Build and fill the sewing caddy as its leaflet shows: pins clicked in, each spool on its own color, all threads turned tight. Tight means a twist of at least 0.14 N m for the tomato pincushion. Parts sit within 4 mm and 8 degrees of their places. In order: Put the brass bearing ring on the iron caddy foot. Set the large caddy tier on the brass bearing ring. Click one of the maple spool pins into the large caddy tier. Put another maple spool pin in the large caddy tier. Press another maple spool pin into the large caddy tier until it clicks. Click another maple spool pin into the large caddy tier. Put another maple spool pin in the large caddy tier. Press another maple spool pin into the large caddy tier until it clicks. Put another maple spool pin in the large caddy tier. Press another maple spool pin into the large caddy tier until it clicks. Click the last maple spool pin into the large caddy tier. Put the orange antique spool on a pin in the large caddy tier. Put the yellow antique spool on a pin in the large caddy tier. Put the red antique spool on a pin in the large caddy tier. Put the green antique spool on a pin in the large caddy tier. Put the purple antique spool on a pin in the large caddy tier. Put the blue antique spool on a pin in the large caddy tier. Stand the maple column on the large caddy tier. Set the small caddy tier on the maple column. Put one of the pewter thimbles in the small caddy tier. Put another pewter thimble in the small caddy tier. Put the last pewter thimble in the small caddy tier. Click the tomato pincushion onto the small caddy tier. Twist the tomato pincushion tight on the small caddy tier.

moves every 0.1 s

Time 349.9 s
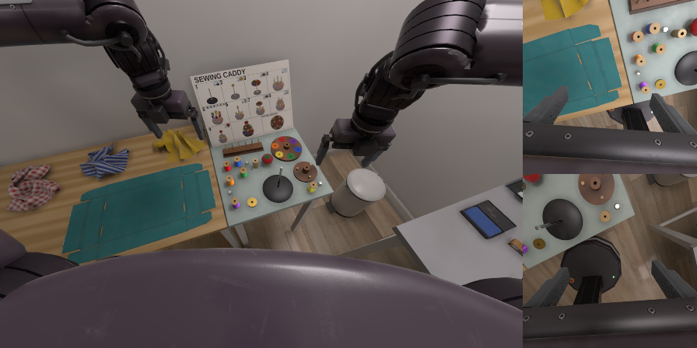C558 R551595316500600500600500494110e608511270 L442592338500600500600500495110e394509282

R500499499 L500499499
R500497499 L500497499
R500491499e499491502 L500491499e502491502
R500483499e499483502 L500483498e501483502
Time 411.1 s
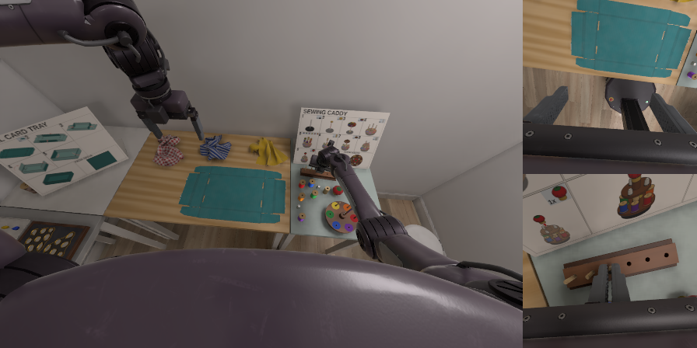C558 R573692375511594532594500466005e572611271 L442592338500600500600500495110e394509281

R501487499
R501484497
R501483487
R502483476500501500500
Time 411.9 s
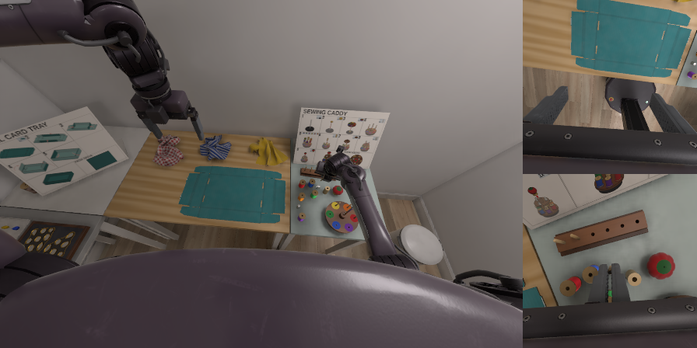C558 R575680354513594532592500462005e577619248 L442592338500600500600500495110e394509282

R505494450500504500500
R504495450499504500500
R504495450499504500500
R504495451500504500500
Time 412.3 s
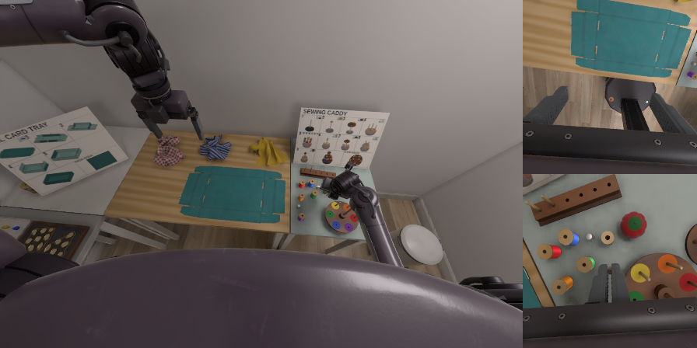C558 R576678335515594531590500457005e577620227 L442593338500600500600500495110e394509282

R504498455500504500500
R504501462
R503505475500501500500
R502507487
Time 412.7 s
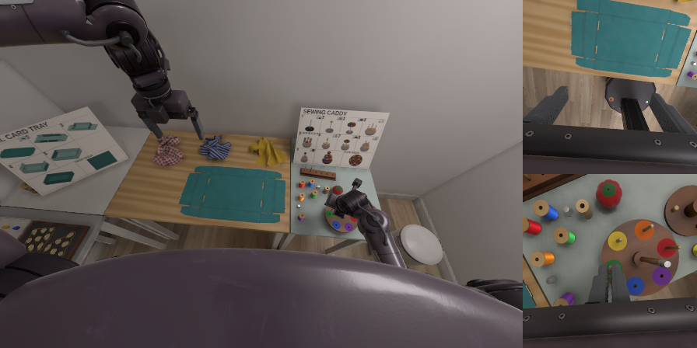C558 R578678317516594531588500453005e580616212 L442592338500600500600500495110e394509283

R500505494
hold
hold
hold
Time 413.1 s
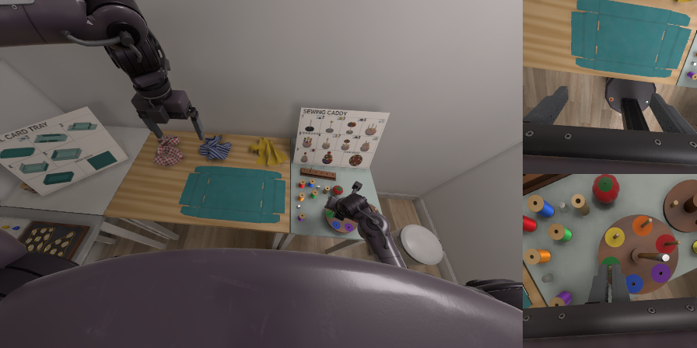C558 R578679315516594530588500453005e581615210 L442593338500600500600500495110e394509282

R500506499
R500512499
R500510500
R500507500
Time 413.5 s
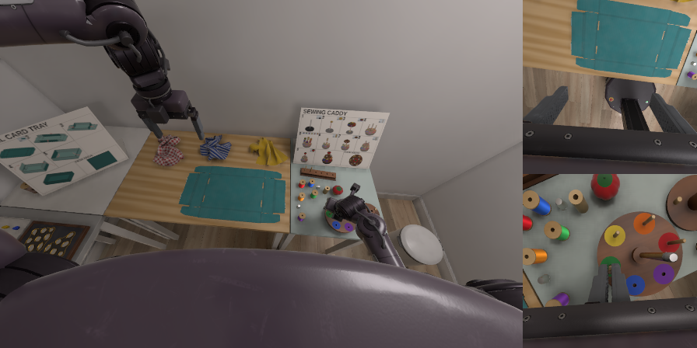C558 R578683315516594530588500453005e582615211 L442592338500600500600500495110e394509282

R500507499
R500507498
R499508497
R499511497499500500500
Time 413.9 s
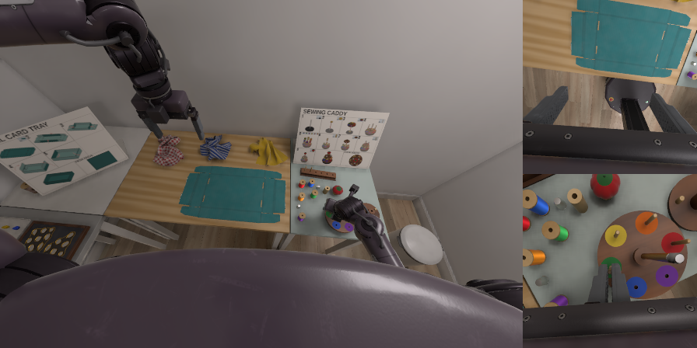C558 R578685316517594531588500453005e584614212 L442593338500600500600500495110e395509283

R500510497
hold
hold
hold
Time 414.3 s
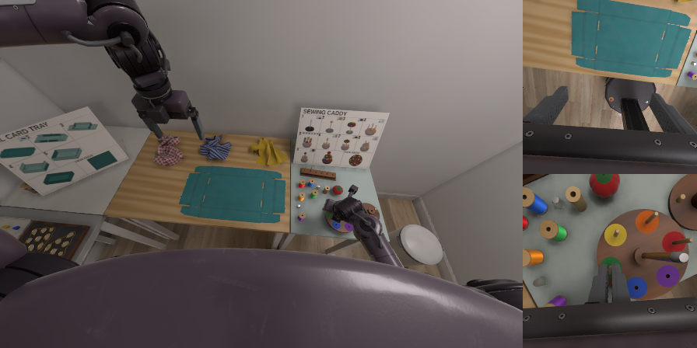C558 R578686316517594531588500453005e585614212 L442593339500600500600500495110e395509283

R500506497499500501510
R500506497499500501509
hold
hold
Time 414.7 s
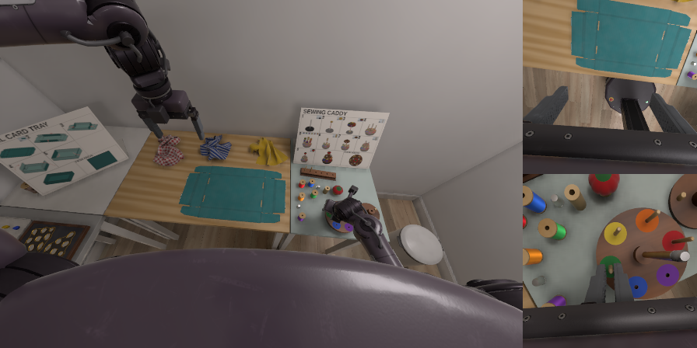C558 R578687315516594530588500453015e584614212 L442593339500600500600500495110e395509283

R500504499
hold
R499496499499500500500
R499484500494500503500
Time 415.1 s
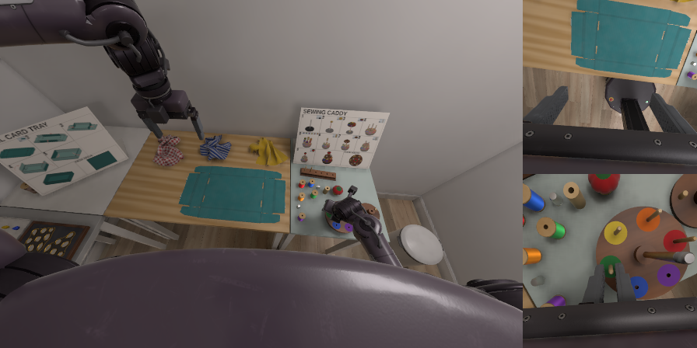C558 R578687315516595528588499453014e583615212 L442592338500600500600500495110e394509282

R502473501488500507500e442524523
R507481498488500507500e442521530
R509495494490500505500
R505504494
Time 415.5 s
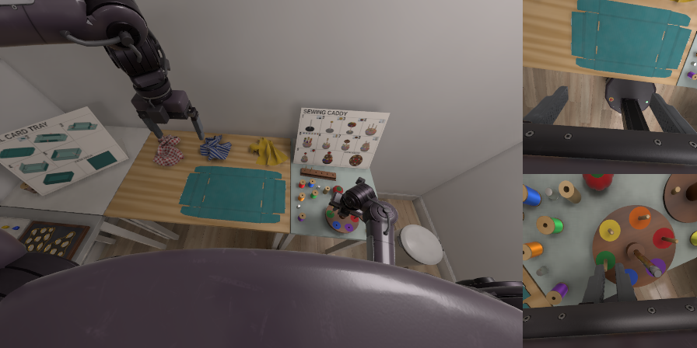C558 R581681314507599513588500453014e562623221 L442593338500600500600500495110e395509282

R502507497
R501508497
R500509497
R500511497499500500500
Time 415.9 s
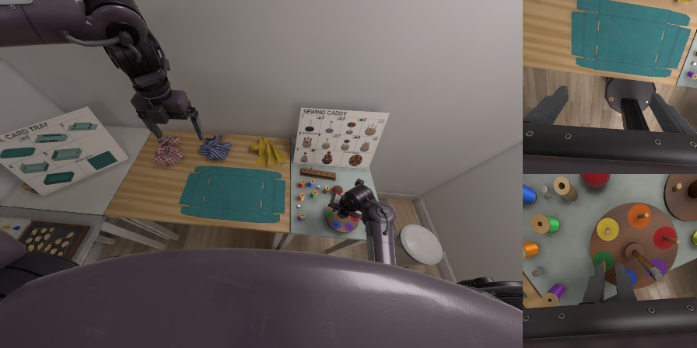C558 R581683314507599513588500453014e564623222 L442592338500600500600500495110e394509283

R500514497
R501512499
hold
hold
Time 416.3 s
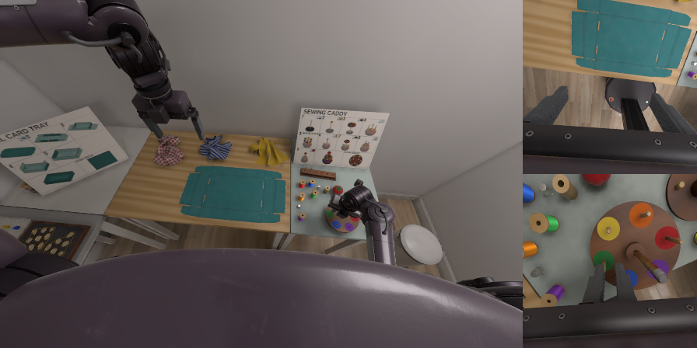C558 R581684314507599513588500453014e565622222 L442593339500600500600500495110e395509283

hold
R500499498
R499490501499500500503
R498484513501499499500
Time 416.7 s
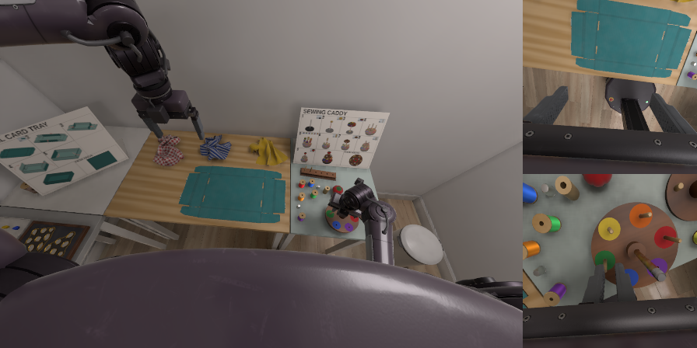C558 R580681315507599512588500453014e562623222 L442593339500600500600500495110e394509282

R495485523
R491491536503497499500
R488497546504496498500
R488501550505495498500
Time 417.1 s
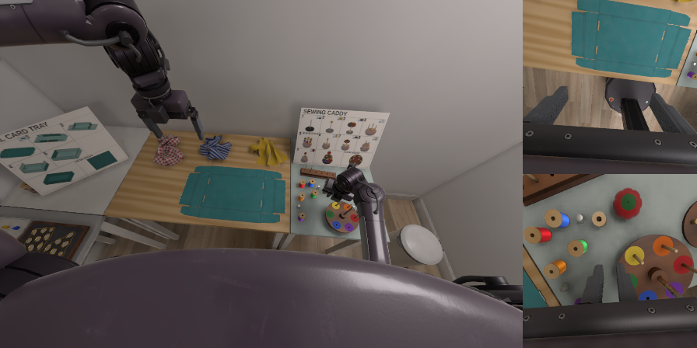C558 R576679332508598517590500457017e566623234 L442592338500600500600500495110e395509282

R488503551506495498500
R488503551506494498500
R488503550506494498500
R487503551506495498500
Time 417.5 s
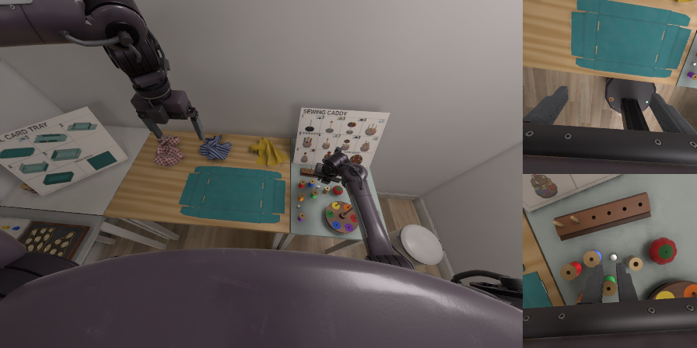C558 R571681355510596525594500465017e574620251 L442593338500600500600500495110e394509282

R488503550506495498500
R489505546505495499500
R490508539504496499500
R492509526503498500500
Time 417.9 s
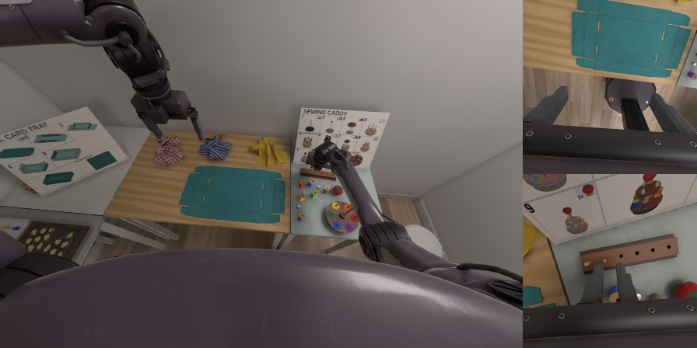C559 R567684374511594532596499471017e573613268 L442593338500600500600500495110e394509281

R496508512
R498505503
hold
hold
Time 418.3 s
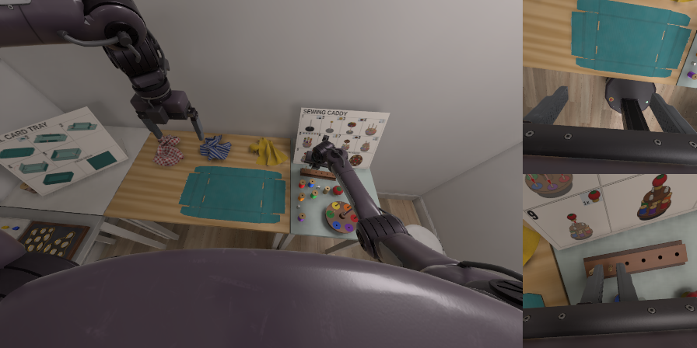C558 R566686376510594533596500471017e572611272 L442592338500600500600500495110e394509281

hold
R500503499
R500507498
R499511498
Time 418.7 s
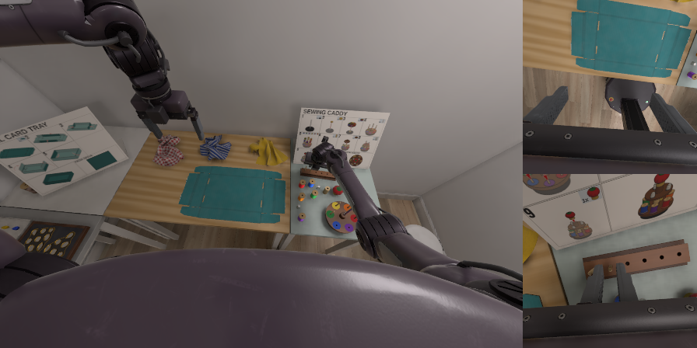C558 R566689376510594533596500471017e572611272 L442593338500600500600500495110e394509281

R500514498500500500483
R500510499
R500504499
R500501499
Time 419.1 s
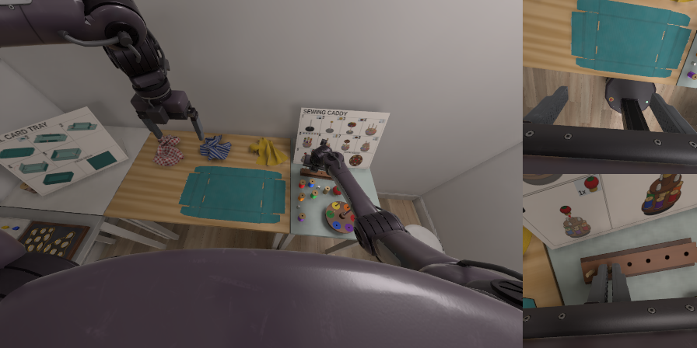C558 R566693376510594532596500471005e571610274 L442593338500600500600500495110e394509281

hold
hold
hold
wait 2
R501496498
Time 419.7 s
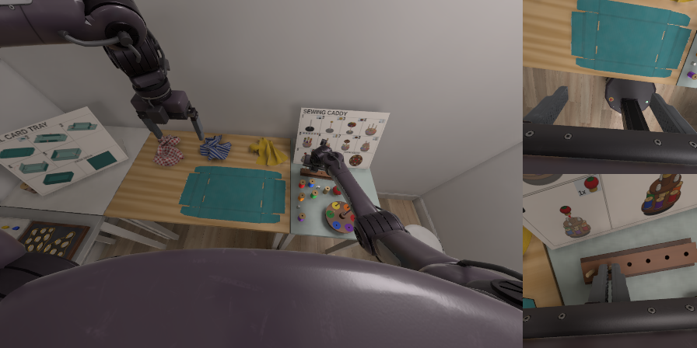C558 R566693376510594532596500471005e571610274 L442593338500600500600500495110e394509282

R501492498
R501487499
R500485497
R502481488500501500500e509504489
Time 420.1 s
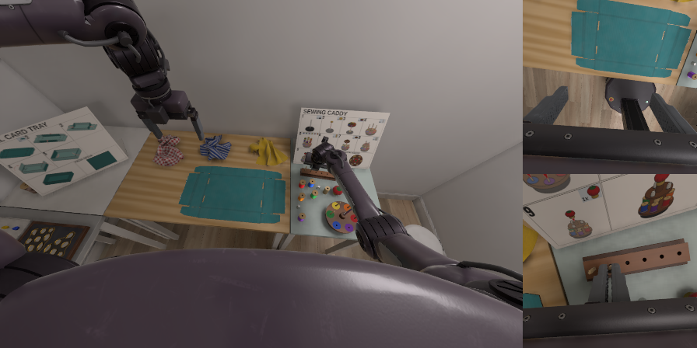C558 R566687375510594532596500471005e572611272 L442593338500600500600500495110e394509281

R506478476500502500500
R510479464500504500500
R512482456500505500500
R513483452500506500500
